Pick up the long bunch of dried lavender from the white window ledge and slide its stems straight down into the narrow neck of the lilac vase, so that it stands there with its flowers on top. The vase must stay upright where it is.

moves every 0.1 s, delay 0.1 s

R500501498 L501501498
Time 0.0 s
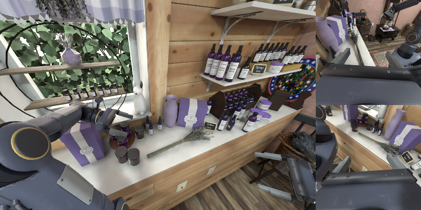C533 R592605299425543551544475586110e590542217 L463587339594535499500496400110e434538267

R501501498 L505501502500500501500
L511503508499500503500
L522507517499500505500
L531511524499499508500
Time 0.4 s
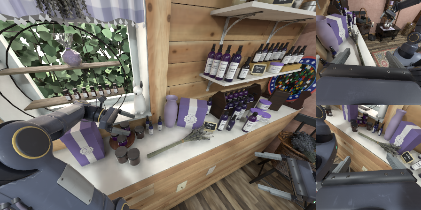C533 R592605299425543550544475586110e590542217 L466588342593538498500495400110e434538268

L540515528499498511500
L544519526500497513500
L547523522502495514500
L548526517504493515496
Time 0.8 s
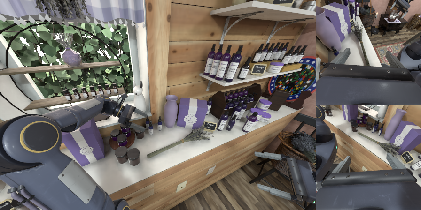C533 R592605299425543550544475586110e589542217 L483595353585552500503494400110e433539274

L546528510506492515500
L545531506507491516484
L542531501507491517500
L538531498508490516485
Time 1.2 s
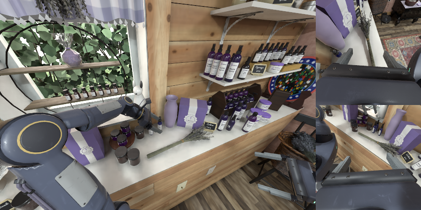C533 R592605299425543550544475586110e589542217 L501607358571569513515504401094e434540277

L535530495508489516500
L532529493508489516484
L531527492509490515500
L529526492509490514486
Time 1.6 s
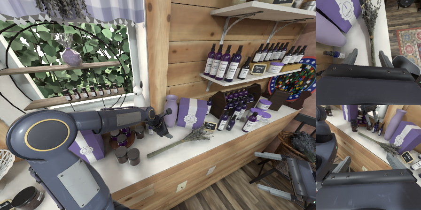C533 R592605299425543550544475586110e589542217 L515619357551581530526519405064e438539282

L524522492507491512500
L517516493505493509500
L511512495504494507500e534497503
L510512495503495506500e543495493
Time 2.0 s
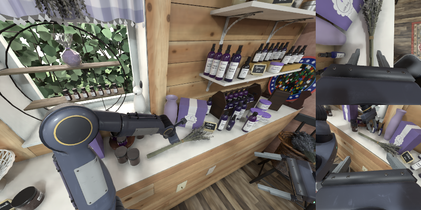C533 R592605299425543550544475586110e589542217 L523627355534584543532532411051e449538286

L512512495504495507493e553496486
L514513496505493509500e566500479
L516516496506491512500e581507472
L516517498507490514500e585517470
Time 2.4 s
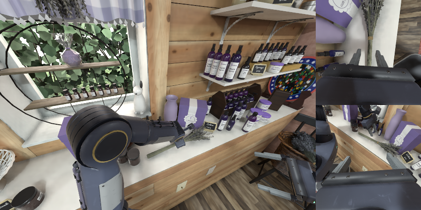C533 R592605299425543550544475586110e589542217 L528633354520585550536541416044e470536278

L515516501507490514500e578526476
L512514503505492512500e562528486
L508510503504494509500e541523496
L504506502502497505500e522514504
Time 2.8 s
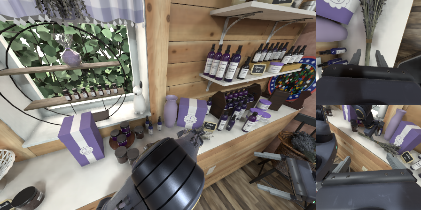C533 R591605299425543550544475586110e589542217 L533639355498582557537554425044e501545264

L501502500
hold
hold
hold
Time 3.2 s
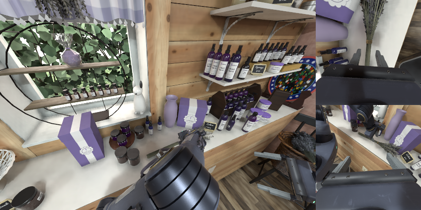C533 R591605299425543550544475586110e589542217 L534640356495581558537556426044e506548262

hold
hold
L502501497
L502501496
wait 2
L500501499500500500496
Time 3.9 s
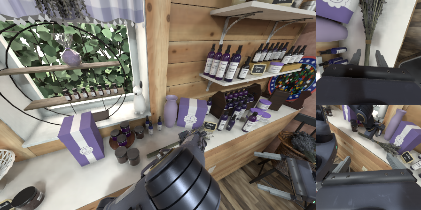C533 R592605299425543550544475586110e589542217 L534640355495581558537556426044e506548262

L499505503
L499511507e514511514
L498519513e522517516
L498523516501500501500e523520520
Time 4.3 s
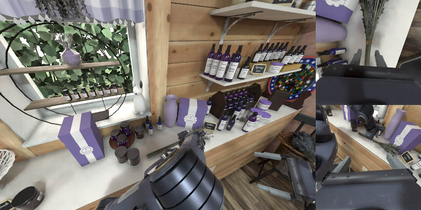C533 R592605299425543550544475586110e589542217 L534643358495581558537556426040e509549263

L498521515e519518523
L499516510e514515520
L500512507e510511518
L499510505e508509518
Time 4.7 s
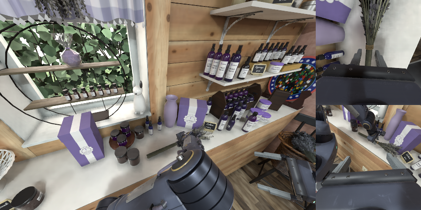C533 R591605299425543550544475586110e589542217 L533651364494581558537556426040e517556266

L500506503
hold
hold
L501500498500500500460
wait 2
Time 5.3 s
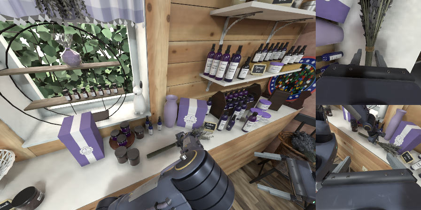C533 R591605299425543550544475586110e589542217 L533653366494581559537556426040e519559268

R501501498
hold
hold
L500500498
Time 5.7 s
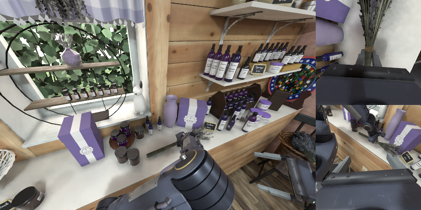C533 R591605299425543550544475586110e589542217 L533653365494581558537556426021e519559268

L500498497
L501494495
L502487492e499499498
L502482489e499499492
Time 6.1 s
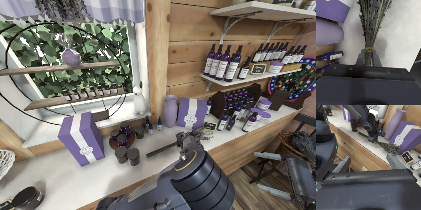C533 R591605299425543550544475586110e589542217 L533652365494581558537556426020e518558267

L502480487501500499500e498498491
L502481487
L502486490
L502491494
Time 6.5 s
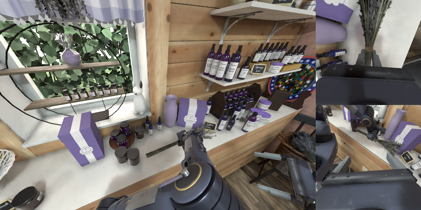C533 R591605299425543550544475586110e589542217 L533644361494581559537556426020e517557258

hold
L501499498
hold
hold
L501491498502499497500
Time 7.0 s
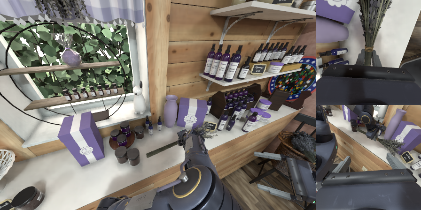C533 R592605299425543550544475586110e589542217 L533642359494581559537556426020e516556257

L501481499503499495500
L502467500505498492500
L502457502507497490500
L502450503508497489500
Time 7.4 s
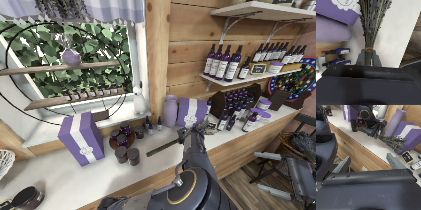C533 R591605299425543550544475586110e589542217 L533635360498579562542557429020e513553254

L501447504509497488500e485490494
L501446505509496488500
L501445507509496488500
L500446508509497488500
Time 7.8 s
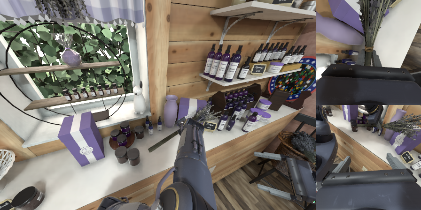C533 R592605299425543550544475586110e589542217 L534613362507570571555556438020e505549246

L499447510509497488500
L499446511509496488500
L499447512508496488500e498497510
L499446514509496487500e498497513
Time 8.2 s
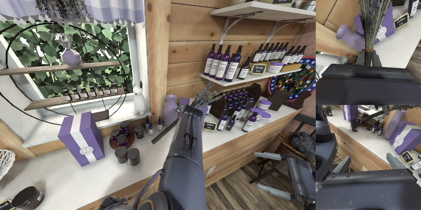C533 R592605299425543550544475586110e589542217 L533590367515560579567553448020e500546243

L498447516510497487500
L497449518510496487500
L496448520510496487500
L496451522510496487500e505498526
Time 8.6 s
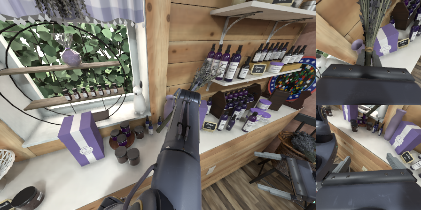C533 R592605299425543550544475586110e589542217 L532567374520546587579545458020e499545245

L495452525510496486500
L495454527510496486500
L493456530511496486500e505500537
L492459533511496485500e507502541
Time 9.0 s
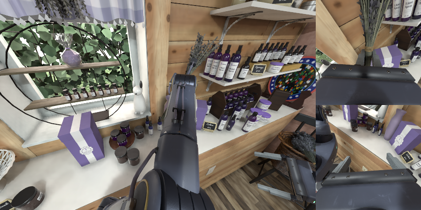C533 R592605299425543550544475586110e589542217 L530547385522530593589533469020e501545252

L492465534511496485500e505503544
L491470536511496485500e506506547
L490475538511496486500e506509550
L490482539510496487500e506512552
